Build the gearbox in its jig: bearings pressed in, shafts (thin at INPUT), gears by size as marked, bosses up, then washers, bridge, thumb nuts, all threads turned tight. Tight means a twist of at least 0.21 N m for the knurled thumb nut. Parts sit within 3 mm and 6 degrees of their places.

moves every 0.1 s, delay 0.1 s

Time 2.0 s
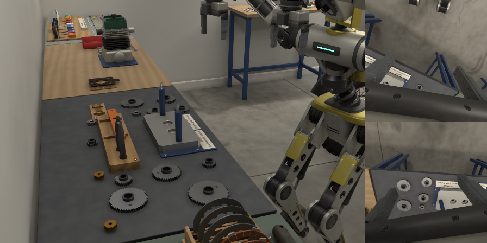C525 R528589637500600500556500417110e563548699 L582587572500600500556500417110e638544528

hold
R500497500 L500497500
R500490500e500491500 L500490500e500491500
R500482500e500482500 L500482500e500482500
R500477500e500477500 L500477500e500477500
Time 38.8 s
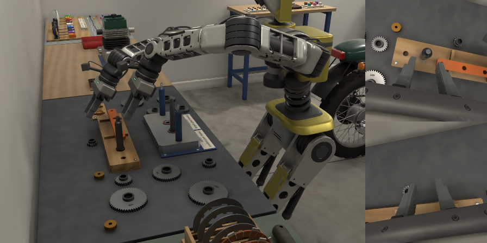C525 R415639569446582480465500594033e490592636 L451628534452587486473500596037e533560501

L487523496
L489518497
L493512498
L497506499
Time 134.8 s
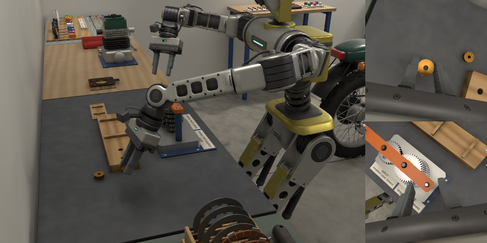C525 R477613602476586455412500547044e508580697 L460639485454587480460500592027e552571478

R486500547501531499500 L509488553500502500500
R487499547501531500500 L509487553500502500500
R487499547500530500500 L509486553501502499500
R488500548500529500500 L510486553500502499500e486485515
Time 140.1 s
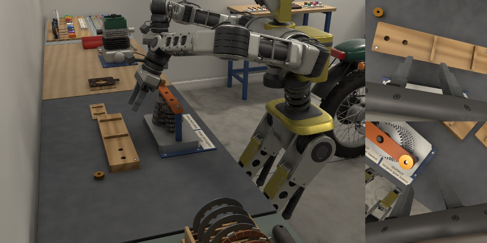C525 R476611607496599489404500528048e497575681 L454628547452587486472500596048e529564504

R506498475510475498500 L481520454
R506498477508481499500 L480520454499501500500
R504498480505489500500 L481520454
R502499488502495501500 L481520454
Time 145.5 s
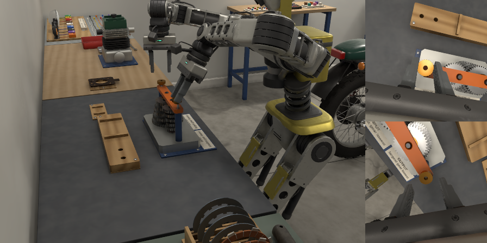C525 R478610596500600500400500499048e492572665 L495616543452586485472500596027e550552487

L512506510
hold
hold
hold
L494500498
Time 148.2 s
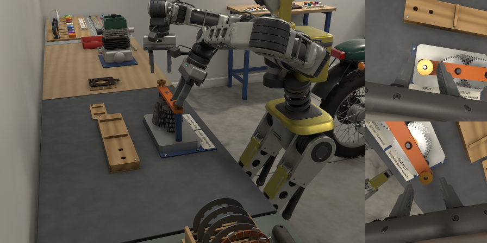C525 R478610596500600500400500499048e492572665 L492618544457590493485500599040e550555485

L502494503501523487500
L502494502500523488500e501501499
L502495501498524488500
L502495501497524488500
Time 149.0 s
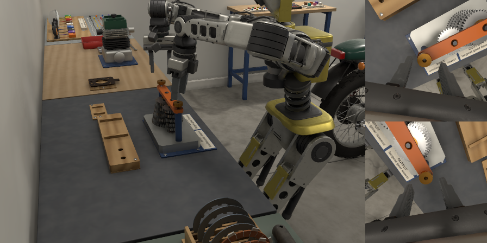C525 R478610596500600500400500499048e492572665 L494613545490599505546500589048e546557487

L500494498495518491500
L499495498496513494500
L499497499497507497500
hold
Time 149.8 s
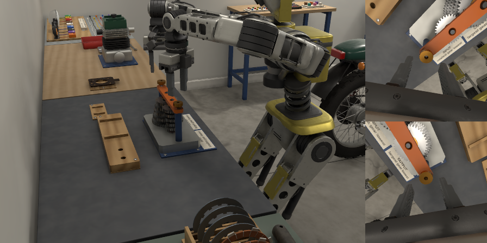C525 R478612596500600500400500499048e492572665 L494612544500600500563500578048e542557491

R500526501 L501525499
R500522500 L500521499
R501515500 L500515500
R500508500 L500508500
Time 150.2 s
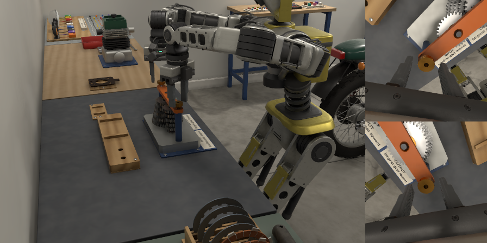C525 R478621596500600500400500499048e491576666 L494621544500600500563500578048e541561490

hold
hold
hold
R500500500500500500460 L500500500500500500460
R500500500500500500460 L500500500500500500460
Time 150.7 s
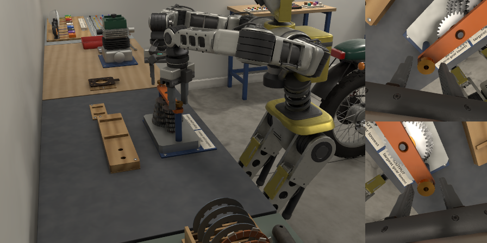C525 R478622596500600500400500499048e491576666 L494622544500600500563500578046e541561490

R500500500500500500460 L500500500500500500469
R500500500500500500490
R500500500500500500490
R500500500500500500490
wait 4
R500501500 L500501500
R500501500500502500500 L500501500500502500500
R500502500500514499500 L500502500500515500500e500499500
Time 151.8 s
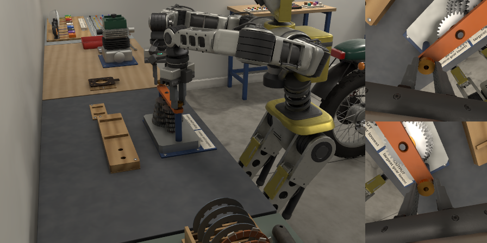C525 R478622596500600500400500499028e491576667 L494622544500600500563500577027e541561490

R500502500500529499500 L500502500500530500500
R500502500500543500500 L500502500500545500500
R500502500500553500500 L500502500500555500500
R500502500500558500500 L500502500500560500500
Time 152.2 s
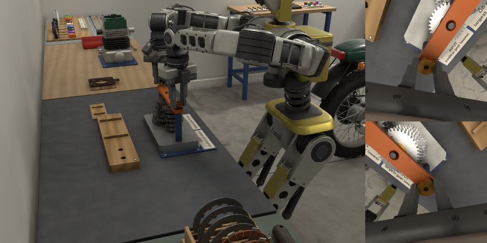C525 R478622596500600500410500544028e491576667 L494622544500600500592500539027e541563489

R500502500500559500500 L500502501500561500500e499507499
R500502500499559500500 L500502501500561500500
R500502500499559500500e501495501 L501502501500561500500
R500502500500559500500 L501502501500562500500
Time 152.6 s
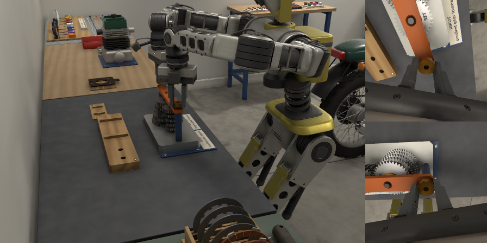C525 R478622596500600500474500597028e492574667 L494622544500600500589500454027e540566489

R500502500500559500500 L501502500500562500500
R500502500500559500500 L501502500500561500500
R500502500500559500500 L501502500500561499500e500504499
R500502501500559500500e501495500 L502502500500561499500
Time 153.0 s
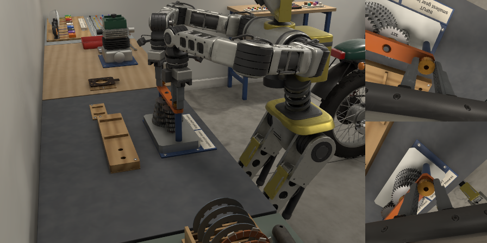C525 R478622596500600500555500583028e492573667 L493622544499600500520500402027e540569488

R500502501500557500500 L502502500500559500500
R500502501500547500500 L502502499500549500500
R500502501500535500500 L502502499499536499500
R500501501500520500500 L502502499499520499500
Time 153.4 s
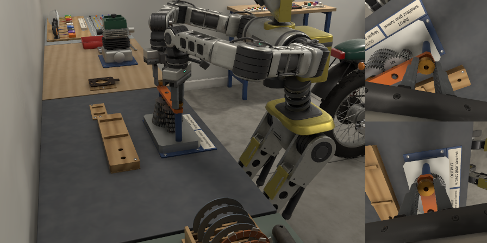C525 R478622596500600500597500525028e492571667 L493622545499600501447500415027e539571488

hold
hold
hold
R500501501500500500512 L501501499499501499513
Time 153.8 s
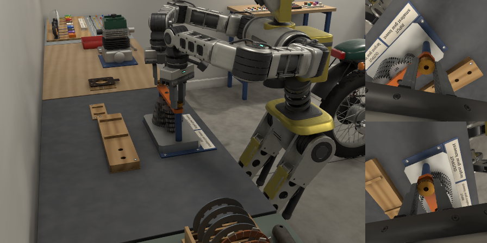C525 R478622596500600500599500513028e492571667 L493622545499600501438500422027e539571488

hold
R500501500 L501501499500500500500
hold
R500500499500492500500 L500500500500492500500
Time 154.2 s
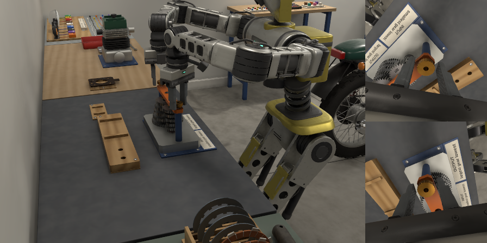C525 R478622596500600500599500513040e492571667 L494623544500600500437500422040e539571488

R500500500500478500500 L500500500500478500500
R500500500500463500500 L500500500500463500500
R500500500500451500500 L500500500500451500500e501493501
R500500500500443500500 L500500500500444500500
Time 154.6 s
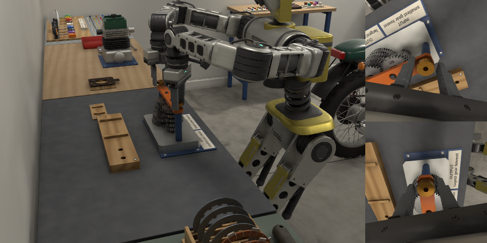C525 R478622596500600500581500558040e492572667 L494623544500600500481500402040e540570488

R500500500500441500500e500502502 L500500500500442500500
R500500500500441500500 L500500500500442500500
R500500500499440500500 L500500500500441500500
R500500500500440500500 L500500500500441500500e502491501
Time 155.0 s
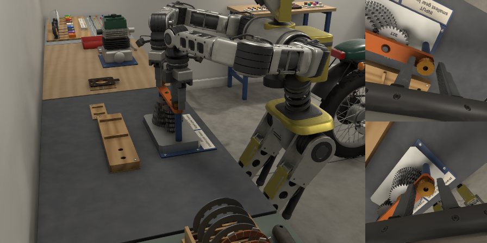C525 R478622596500600500508500600040e492574667 L494623544500600500562500421040e540568489

R500500500500441500500 L500499500500441500500
R500500500500441500500 L500499500500441500500
R499500500500440500500 L500500500500441500500
R499500500500440500500 L500500501500441501500
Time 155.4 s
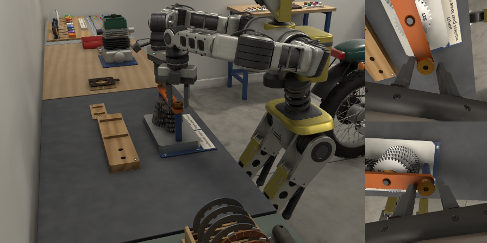C525 R478622596500600500429500571040e491576667 L494622544500600500600500495040e540564489

R500500500500441500500e500501500 L500500501500441501500e502491502
R501500500499441500500 L500500500500441500500
R501499500499440500500 L500500500500441500500
R500500500500440500500 L500500500500441500500
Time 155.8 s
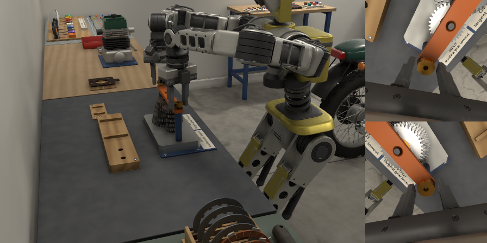C525 R478622596500600500400500492040e491577667 L494623544500600500569500573040e541561490

R500500500500441500500 L500500500500441500500e502490502
R500500500500441500500 L500500500500441500500
R500500500500440501500 L500499500500441500500
R500500500500440501500 L500500500500441500500
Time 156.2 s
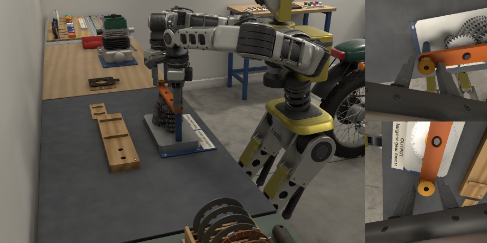C525 R478622596500600500442500418040e491578666 L494622544501600500489500599040e541558491

R500500500500441500500 L500500500500441500500e503488504
R500500500500441500500 L500500500500442500500
R500500500500440500500 L500499500500442500500
R500500500500440500500e500500500 L500500500500441500500
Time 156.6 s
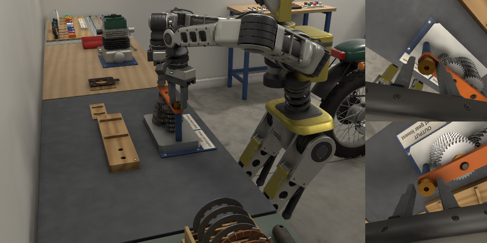C525 R479622596500600500525500403040e491580666 L494622544500600500418500557040e543553493

R499500500500441500500 L500500500500441500500
R499500500500447500500 L500500500500447500500
R500500500500458500500 L500500500500459500500
R500500500500473501500 L500500500500474500500e501492505
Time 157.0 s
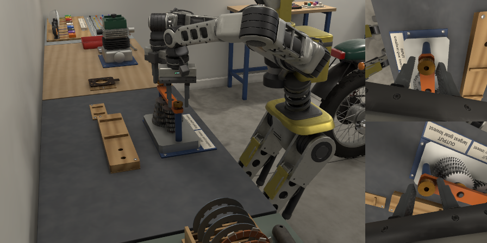C525 R478622596500600500584500446040e491580666 L494622544500600500401500486040e543549495

L500500500500488500500
R500500500500497500460 L500500500500497500460
R500500500
hold
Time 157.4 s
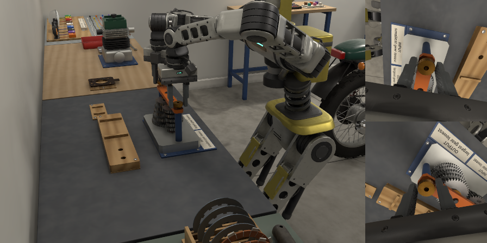C525 R478622596500600500590500456028e491581666 L494622544500600500403500475027e544548495

hold
R500500500500509500500 L500500500500508500500
R500500500500522500500 L500500500500522500500
R500500500500537500500 L501500500500537500500
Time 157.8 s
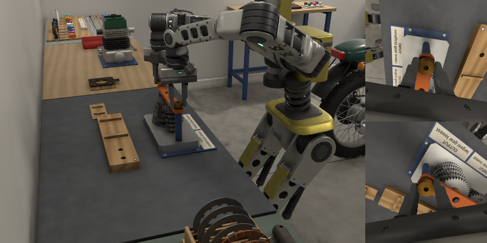C525 R478622596500600500582500443028e491580666 L494622544500600500401500490027e543549495

R500500500500550500500 L501500500500549500500
R500500500500557500500e500496499 L501500500500557500500
R500500500500559500500 L501500500500559500500
R500500500500560499500 L501500500500559500500
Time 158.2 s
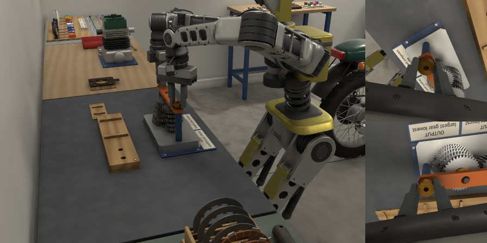C525 R478622596500600500519500402028e491579666 L494622544500600500422500562027e542554492

R500500501500560499500 L501500500500560500500
R500500501500560500500e501495501 L501500500500560500500e499508497
R500500501500560500500 L501500500500559500500
R500500501500560500500 L501500500500559500500
